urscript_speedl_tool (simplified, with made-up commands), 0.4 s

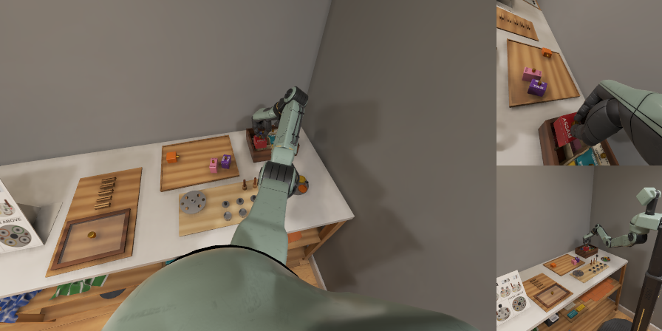R 59 630 690, -3 100 0, -82 -2 57, 0, tips 19 41 148, 22 67 150, 8 53 80, -13 44 75. Base. Head -19 52. Camera 786, 0 78 62, 100 0 0

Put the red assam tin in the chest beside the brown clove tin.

speedl(in_tool([0.002, 0.000, 0.041, 0.00, 0.00, 0.00]), a=5)
rq_move(255)
set_thumb([0.000, 0.000, 0.000])
set_index([0.000, 0.000, 0.000])
set_middle([0.000, 0.000, 0.000])
set_ring([0.000, 0.000, 0.000])
set_base([0.000, 0.000, 0.000])
set_head([0.00, 0.00])
